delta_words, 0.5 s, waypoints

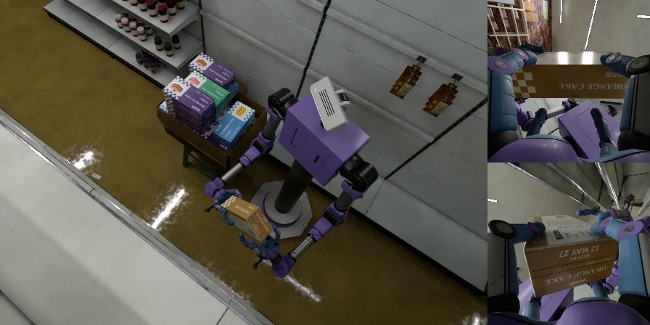R 30 1511 424, 50 -57 -65, 82 55 14, 116, tips 0 -70 179, 67 -2 178, -3 66 179, -66 3 178. L 131 1487 317, -55 -59 59, -23 -57 -79, 153, tips 0 86 179, 86 0 179, 0 -86 179, -86 0 179. Camera 2510, 4 91 42, 100 -5 0

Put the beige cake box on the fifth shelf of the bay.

R up 1 tipaway 0 close 15t500511499i483513497m512483497r517486496 L right 15 down 16 near 16 tipaway 0 close 1t500500500i500500500m500500500r500500500
